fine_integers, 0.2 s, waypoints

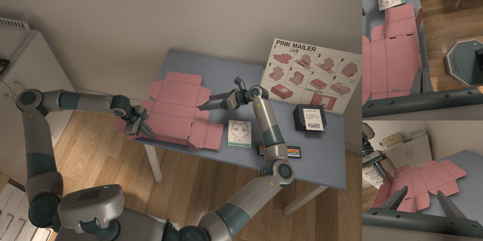R 733 -167 96, 3 83 -55, 87 -29 -39, 100. L 527 51 46, 5 -39 -92, -100 -1 -6, 3. Base. Camera -22 -260 1207, 49 15 -86, 24 -97 -3
73252,-16736,9578,-19327,-11113,-6346,9989,52745,5102,4599,20176,-20265,4691,258,0,0,0

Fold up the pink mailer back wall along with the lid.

75438,-19984,7399,-19037,-8046,-6463,9989,52683,5588,5162,19559,-19573,5590,0,-4,55,0
